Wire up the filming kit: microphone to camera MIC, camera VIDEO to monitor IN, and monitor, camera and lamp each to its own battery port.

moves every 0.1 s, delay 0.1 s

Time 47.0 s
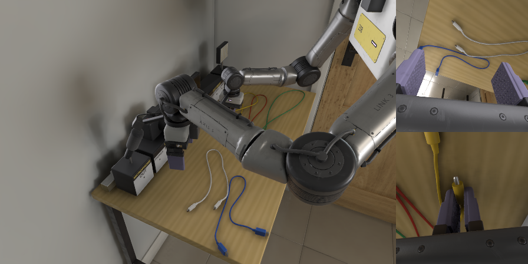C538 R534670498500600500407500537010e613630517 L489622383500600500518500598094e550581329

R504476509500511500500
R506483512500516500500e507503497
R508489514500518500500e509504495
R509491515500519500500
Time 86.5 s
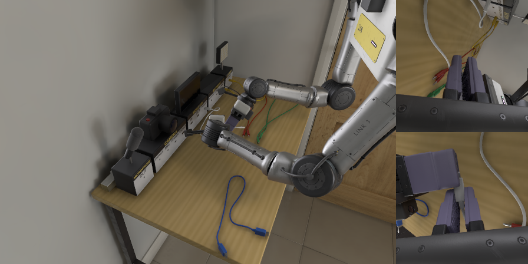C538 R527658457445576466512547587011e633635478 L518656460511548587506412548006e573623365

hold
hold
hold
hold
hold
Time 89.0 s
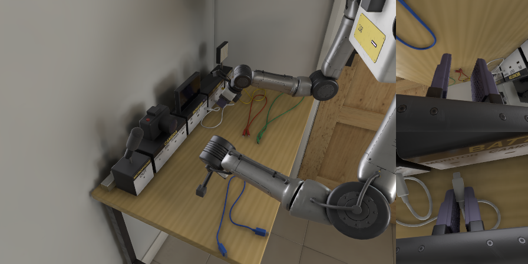C538 R525667514455586523545500589011e626636497 L515657403507584554422470556030e576608328

L499502469490485492500
L499502469491484493500
L500503468491484494500
L500503468490484494500
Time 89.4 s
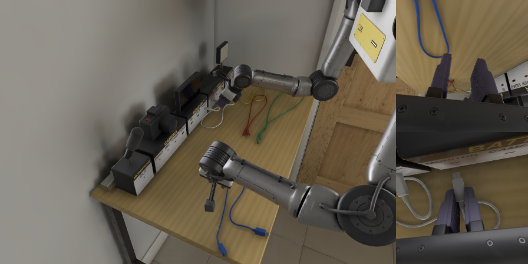C538 R525667514455586523545500589011e626636497 L515658390506590543409487539030e577605322

L500502469490483494500
L499502469490483495500
L499502468491483496500
L499502468491483496500
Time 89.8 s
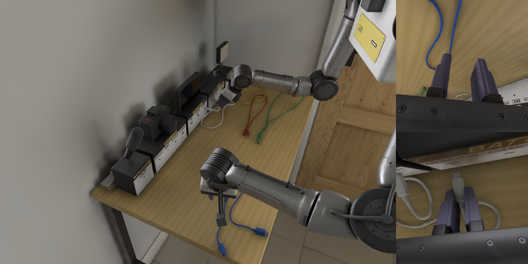C538 R525667514455586523545500589011e626636497 L514659376504595530401499516030e579601317

L499502469491483497500e503490489
L499502469490483497500
L500502468490483498500
L500502469491482498500
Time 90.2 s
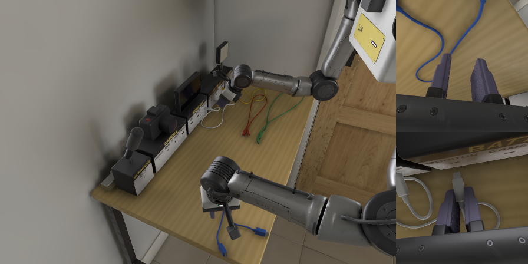C538 R525667514455586523545500589011e626636497 L514659363502598518401504491030e581598313

L500502470492483499500
L499501471492484500500
L499501475492486500500
L500501481494489500500
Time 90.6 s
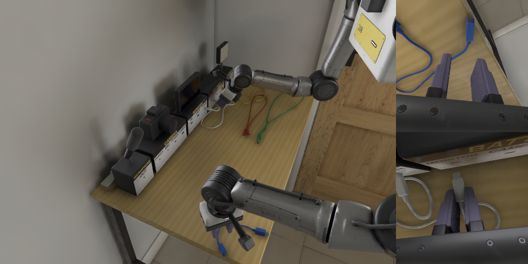C538 R525667514455586523545500589011e626636497 L513660350501600506406502465030e583595310

L500501489497494500500
hold
hold
hold
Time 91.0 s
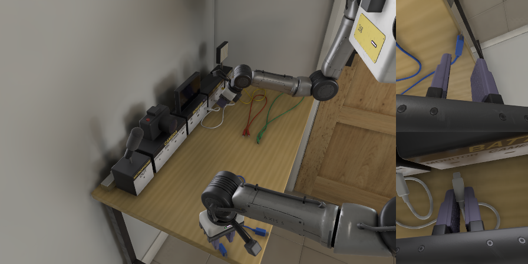C538 R525667514455586523545500589011e626636497 L513661344500600500410500456030e584594309

hold
R497500501 L505507494500499500494
R494500503 L510513488500498500500
R493500504 L512518486500497500500
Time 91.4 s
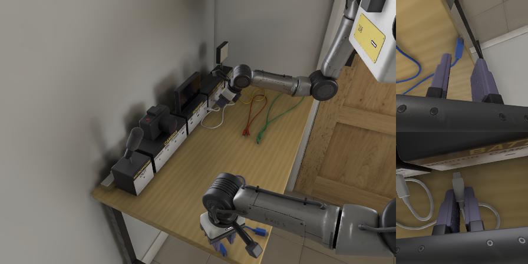C538 R524667514455586523545500589011e626636497 L514662343500600500411500455030e584594308

R494500503 L509519489
R494500503 L505518494
R494499503 L502516498
R492498504 L500514500
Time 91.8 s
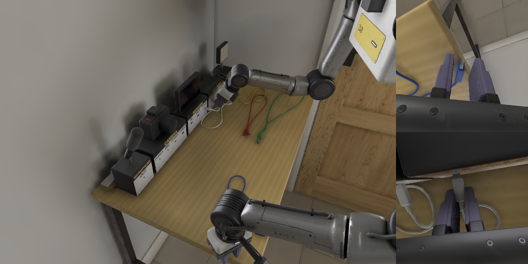C538 R522667515455586523545500589011e623635498 L518670339500600500412500453024e588595308

R489496505500500501500 L499512501
R487495506501500502500 L498507501
R486494507
R486493507501500503500
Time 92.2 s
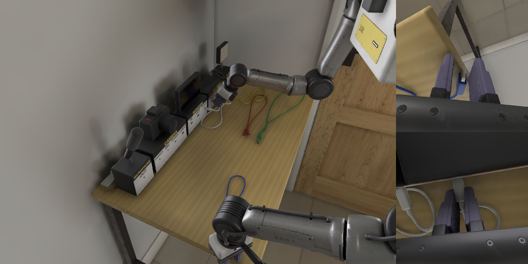C538 R521667516456587523546500589011e621635499 L519675338501600500412501453024e588598310

hold
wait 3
L494499503
L493499503
L491499504
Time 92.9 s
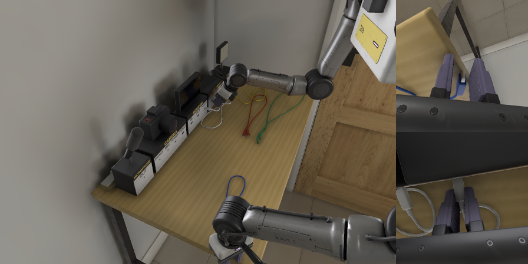C538 R521667516456587523546500589011e621635499 L519674338501600500412501453024e588598310

L490498504
L491498504
hold
hold
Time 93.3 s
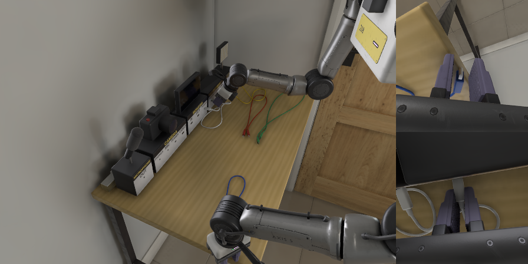C538 R521667516456587523546500589011e621635499 L517674339501600500412501453024e587598310

R491496504501500502500
R496498502501500501500
R499499500
R501500499500500501500
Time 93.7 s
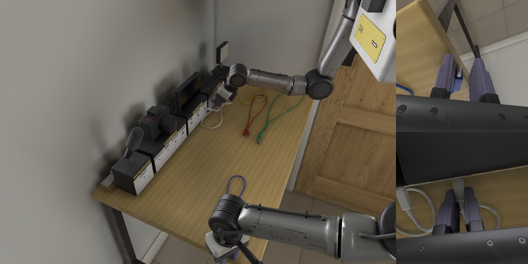C538 R521667516456587523546500589011e622635498 L516674339500600500412500453024e587599311

R501500499
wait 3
R502500499 L501500500
L502500499
L504501498
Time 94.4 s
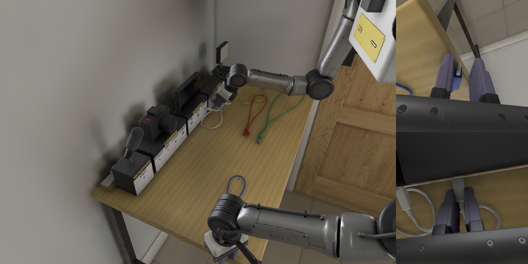C538 R521667516455587523546500589011e622635498 L516674340500600500412500453024e587599311

L505501498
R502500499 L504501498
hold
hold
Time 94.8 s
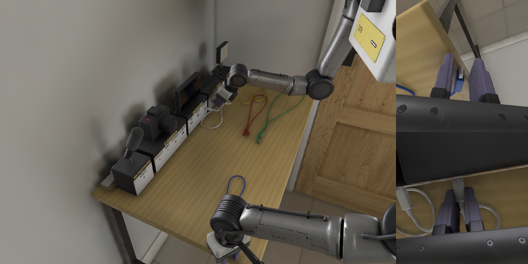C538 R521667516455586523546500589011e623635498 L517674339500600500412500453024e588598310

L501500500
hold
R502500499500500500524 L501500500500500500476
hold
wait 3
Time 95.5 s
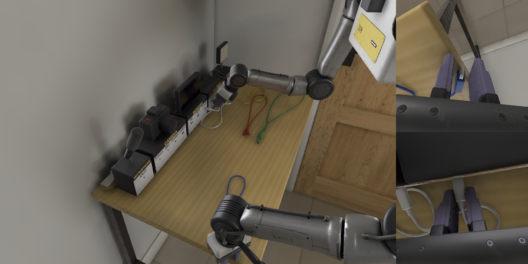C538 R521667516455586523546500589019e623635498 L518674339500600500412500453020e588598310

hold
hold
hold
R501496499 L500494500
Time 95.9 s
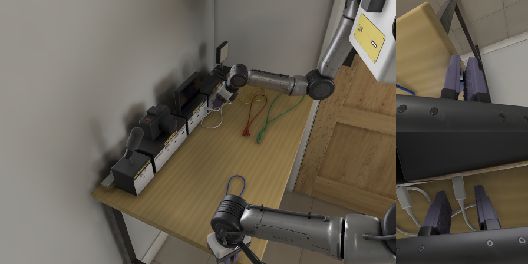C538 R521667516455586523546500589035e623635498 L518674339500600500412500453009e588598310

R503488498 L500482500
R505482497 L499475504501502500500e499486490
R506481495 L498475511503507500500
R505483492499499500500 L497481519506513500500
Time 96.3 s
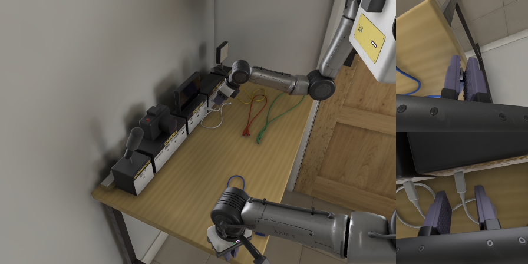C538 R523662514455586523546500589035e624636498 L518667340500600501411501455009e588595307

R504487487498498500500 L496489525508516500500
R504492482497498500500 L496494527509517500500
R504496479497498500500 L496496527509517501500
R503498478496498501500 L496496526509517502500
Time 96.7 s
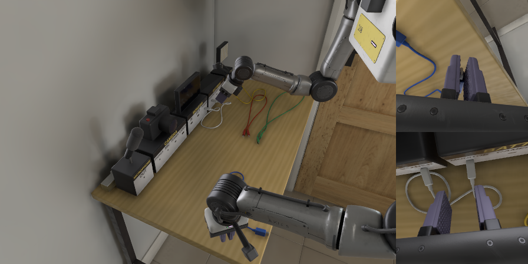C538 R525657508455587519544503590035e625636495 L516662351501599513403504477009e586594308

R502498479496497501500 L497496526509517502500
R502498478496497501500 L496495527509517502500
R502499478497498500500 L495495527509517503500
R501499478497498500500 L496496526509516504500
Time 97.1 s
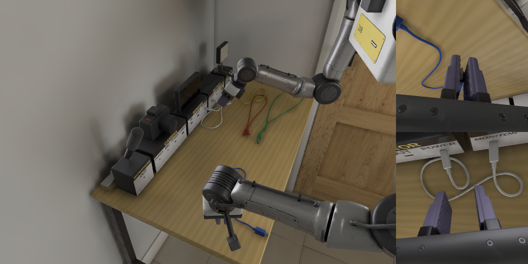C538 R525656499453587513540509591035e626636491 L515660362503597525400503503009e583597311

R501498478496497501500 L497497527509516504500
R500498478496497501500 L496498527509516505500
R499498479496497501500 L496498527509516505500
R498498478496497501500 L496498526509516506500
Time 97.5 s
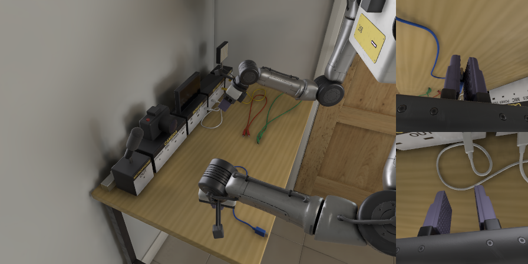C538 R525655490452587506537514592035e627636486 L513659373505593537404494527009e580600315

R498498478496497501500 L496499527510516507500
R497499478496497501500 L496500527510515507500
R496499478496498501500 L496499526509515507500
R496498478495498501500 L496499526509515508500
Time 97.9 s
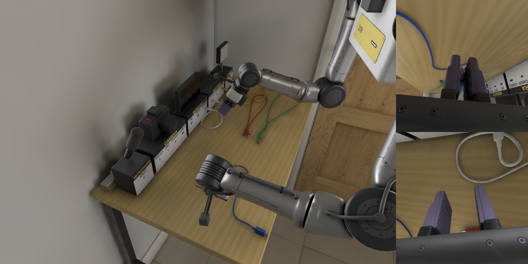C538 R524655480450587499532520593035e626635482 L512659385506587548414480546009e578604320

R496498479495497501500 L496499526509515508500
R495498479496497501500 L497499527510514508500
R494497479496497501500 L496499527510514509500
R495497478496497501500e496498500 L496499526509514510500
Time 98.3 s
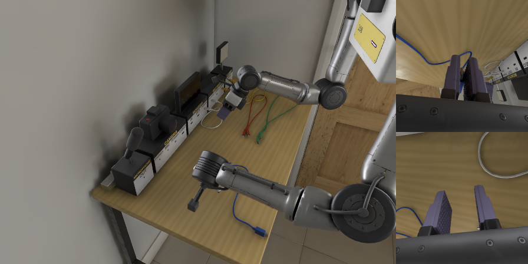C538 R522654471449586492529526592035e625635478 L510658396508580559429463560009e576607326

R496498478496497501500e495500508 L496499526509513510500
R496499479496497502500e495500508 L496499526510513510500
R496498479496497502500 L496499526510513511500
R496497478496497501500e496499498 L496498526510512511500
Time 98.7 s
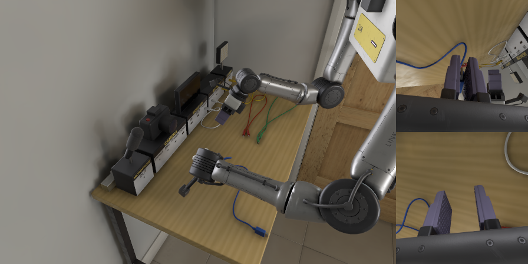C538 R520653462448584485524532592035e623634480 L509658407509572568448445565009e574611333

R496498478496497501500e494500504 L496498526510511512500
R497498479496497502500e495500506 L496498526510511512500
R498498479496498502500e497499499 L496498527510511512500
R498498478496497501500 L496499526509511513500
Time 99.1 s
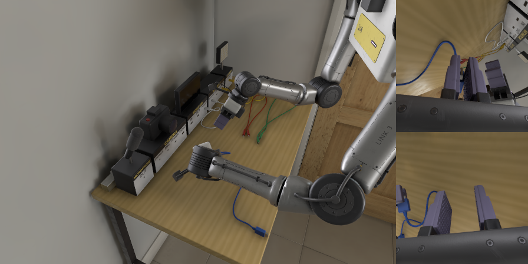C538 R518652453446581478519538591035e621634480 L507657419510563577470428563009e572614340

R498498477496497501500e496498496 L496499525509510513500
R498497478496497502500e495499503 L496498525510509513500
R499498479496498502500e495500504 L497499524509508512500
R498500479496498501500 L497499520508507511500
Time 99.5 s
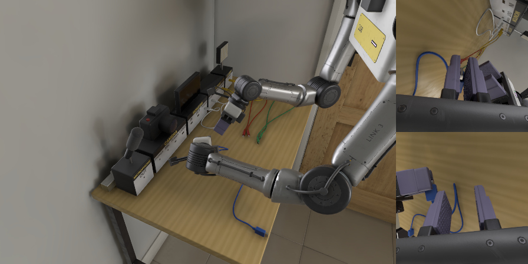C538 R517651443446579471515543589035e619633479 L506657429511553584494416554009e571617349

R498501478496497501500e495498498 L498499514506505508500
R496505480497498502500e493498505 L498499508503503505500
R496511486498499501500e492499507
R495515490
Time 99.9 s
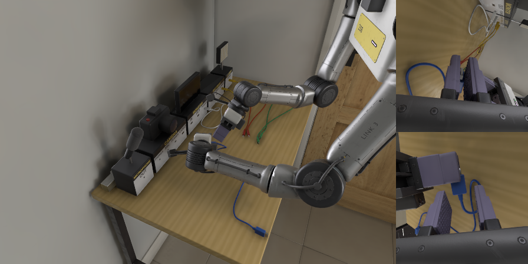C538 R516653435445576466512547587035e616633480 L505656435511548587506412548009e570619355

R495515491 L500500499500500500500
R497511492 L500500499
R499506497
hold
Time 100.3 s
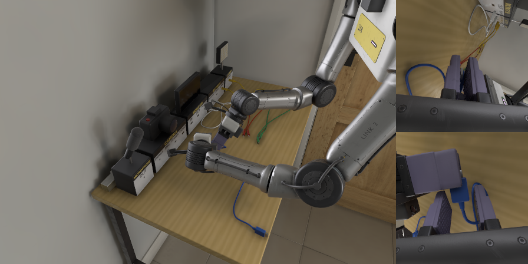C538 R514658431445576465511548587035e614632479 L505656435511548587506412548009e570619355

hold
hold
R500500500500500500465
hold
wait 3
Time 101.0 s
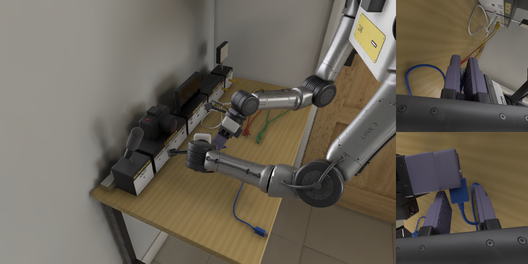C538 R514658431445576465511548587035e614632479 L505656435511548587506412548009e570619355

hold
R500500500
hold
hold
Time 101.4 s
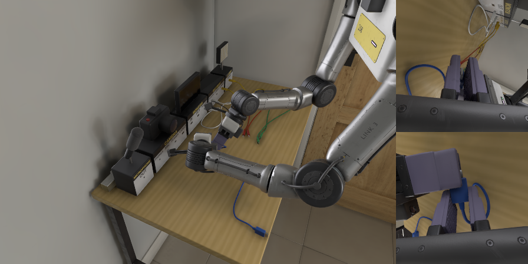C538 R514658431445576465511548587019e614632479 L505656435511548587506412548009e570619355

hold
L500500500500500500521
hold
hold
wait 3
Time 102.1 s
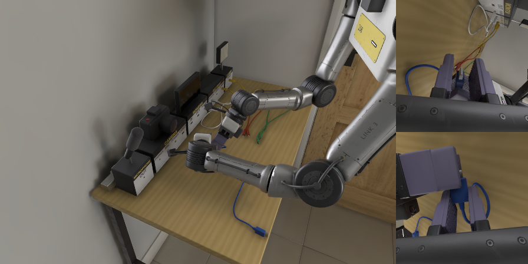C538 R514658431445576465511548587019e614632479 L505656435511548587506412548029e570619355

L500498496
L499493488
R498500503502501500500 L496491479
R496501509505503498500 L493491473
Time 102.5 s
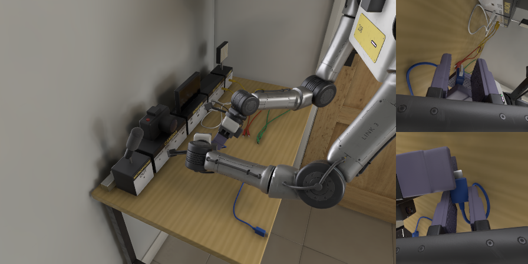C538 R514658431445576465511548587019e614632479 L505655433511548587506412548030e570619353

R494502517508505497500 L491494474
R492502524511508496500e489497505 L491497480
R491502529513509495500e483496512 L494500488
R490502531514509495500e481495513 L497500496
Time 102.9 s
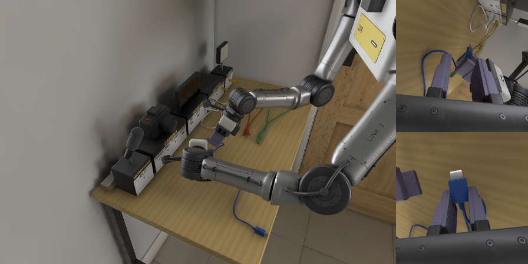C538 R512659438446581478520538590019e612631480 L502652423511548587506412548030e569616348

R490502530514510496500e484495508
R490502530514510496500
R491502528514509497500
R491501526513509498500
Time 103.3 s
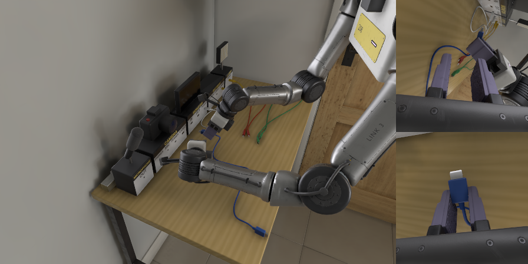C538 R508660451451587502535517592019e605629484 L501652421511548587506412548030e569616348

R493501521511507498500
R495500516508505499500
R497500510505503500500
R499500504502502500500
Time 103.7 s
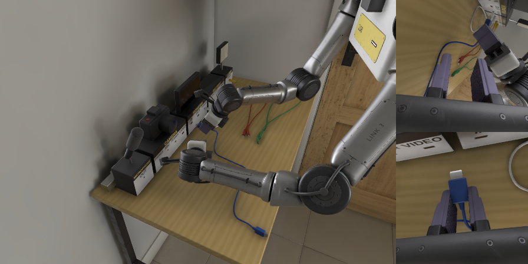C538 R505660460454587521544502590019e600627484 L501652421511548587506412548030e569616348

hold
R500500500
hold
hold
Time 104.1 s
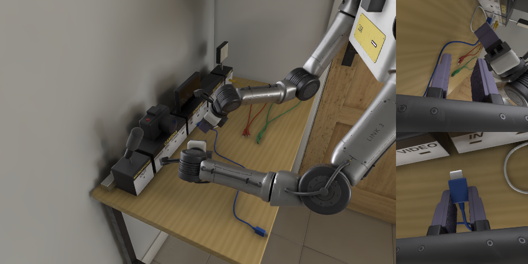C538 R505660461455586523546500589019e600627484 L501652421511548587506412548030e569616348

R495505492
R490510485
R484512484 L500500499
R482512487
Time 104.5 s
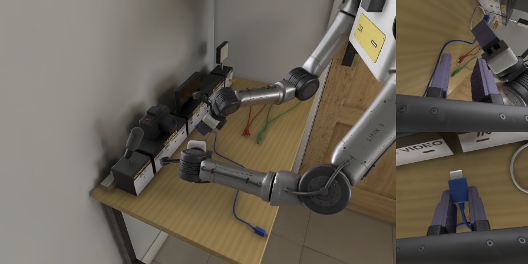C538 R503662459455586523546500589019e598626482 L501652422511548587506412548030e569616348

R482510491
R485507494
R492504497
hold
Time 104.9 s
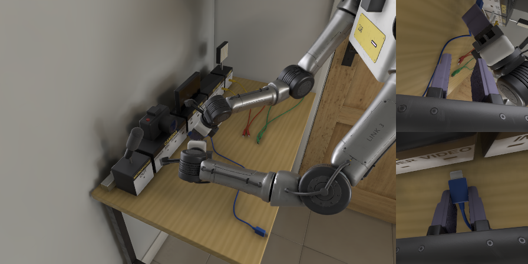C538 R495667455455586523546500589019e590621478 L501652421511548587506412548030e569616348

hold
hold
R497500502 L506501492496501502500
R494501504 L513503483491502503500
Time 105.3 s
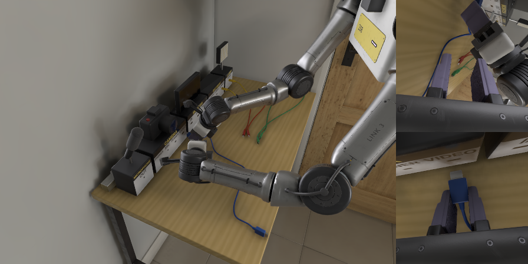C538 R495667454455586523546500589019e590620478 L501652421511548587506412548030e569616348

R494501503 L519505472487502505500
R495500502 L523505467484503506500e515488462
R495499502 L526506464483504507500e515484460
R495499502 L526506464482505506500e515484463
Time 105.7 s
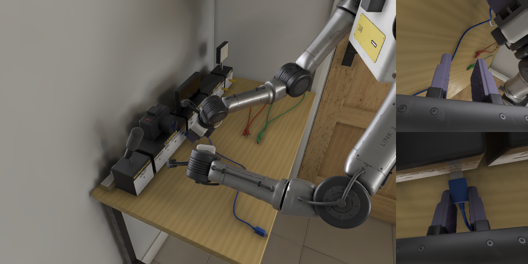C538 R493667456455586523546500589019e588619478 L508654411510563577514423562030e574613336

R494499503 L525506464482505506500e515483467
R493498504 L525505464482505506500
R491497505 L525505464483505505500
R489495506501500502500 L525505464482505504500
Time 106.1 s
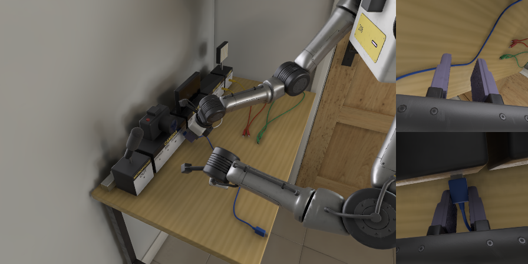C538 R491667456455587523546500589019e586617478 L519657395507582557526444578030e580605321

R488494506 L524504465482505504500
R487493507501500503500 L523504464482506504500
L522504465482506504500
R487493507 L521503466482506504500
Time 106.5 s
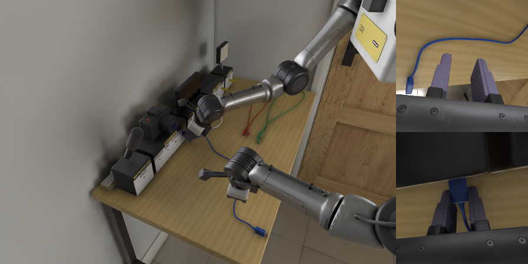C538 R490667457456587523546500589019e584616478 L531659379505594533535468588030e586597310

L519502467483506503500
L517502470485505503500
L512502477488504502500
L507501485491503501500
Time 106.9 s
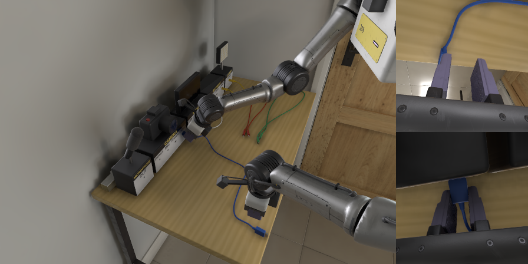C538 R490667457456587523546500589019e584616478 L541660364501600508544492590030e591589302

L501500493
hold
hold
hold
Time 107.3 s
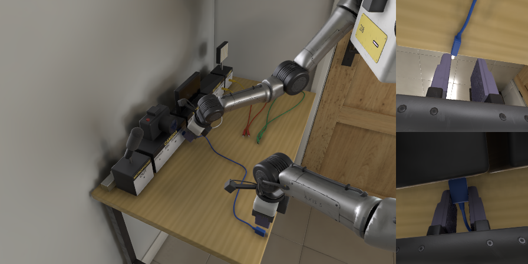C538 R490667457456587523546500589019e584616478 L544661359500600500546500589030e592587301

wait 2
L494499503
L492499504
L491498504
hold
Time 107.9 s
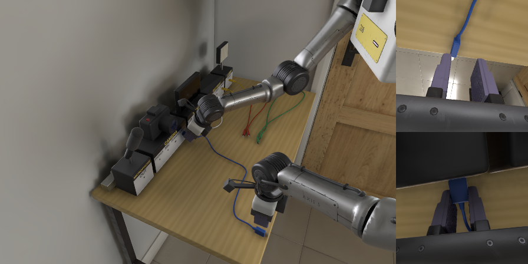C538 R490667457456587523546500589019e584616478 L543661360501600500546500589030e591587301

hold
hold
R491495505501499502500 L500506495500504501494
R496497502500499501500 L505512489500507501500
R499499501 L507517487500507500500
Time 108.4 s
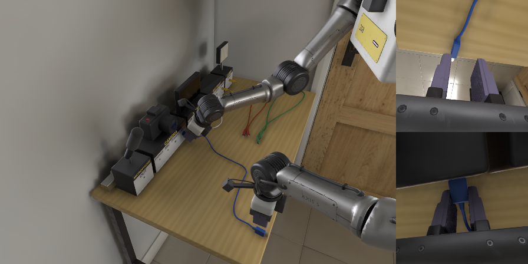C538 R490667457456587523546500589019e584616478 L543661359500600500548500588030e592587301

R501500500 L506518489500506500500
R501500500 L504518493500504500500
L502516497
L501514501
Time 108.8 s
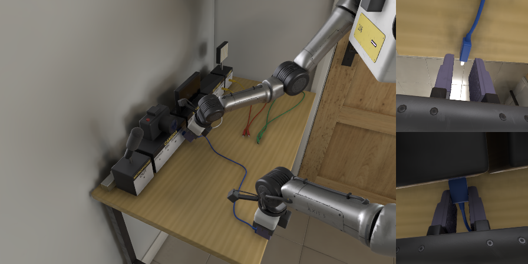C538 R490667457455586523545500589019e586617478 L545669354500600500555500583024e594586300

L501513501
L501508500
hold
L500500500
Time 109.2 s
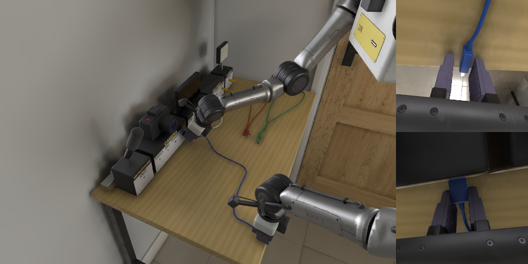C538 R490667457455586523545500589019e586617478 L545674354500600500555500583024e594589301

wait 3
L501500499
L503500499
L504500498
hold
L501500499
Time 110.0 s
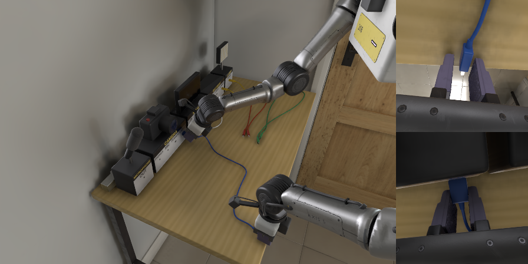C538 R490667457455586523545500589019e586617478 L546674354500600500555500583024e595589301

L501500500
hold
R501500499500500500516 L500500500500500500476
hold
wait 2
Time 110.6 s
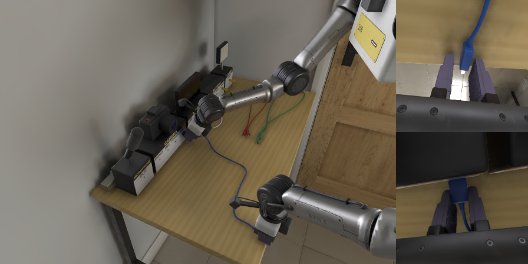C538 R490667457455586523545500589019e586617478 L546674354500600500555500583020e595589301

hold
hold
L500500500
R502495500 L501492500
